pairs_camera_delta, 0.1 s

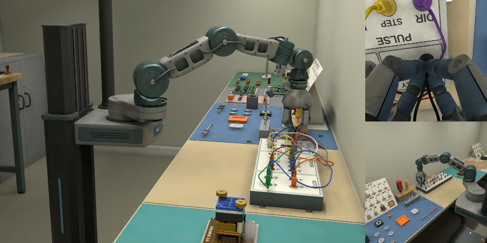R 405 37 1665, 0 97 25, 91 -11 41, 3, tips 0 -10 158, 12 0 158, 0 12 159, -12 0 159. Base. Camera 525, 1 -97 -24

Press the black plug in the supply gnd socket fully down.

position x=-1 y=+12 z=+3 rotation rx=+0.0 ry=-0.1 rz=+0.3 grip=-3 thumb thumb_x=+0 thumb_y=+15 thumb_z=-9 index index_x=-22 index_y=+0 index_z=-14 middle middle_x=+0 middle_y=-26 middle_z=-16 ring ring_x=+24 ring_y=+0 ring_z=-16 | base forward=+0 left=+0 turn_left=+0.0
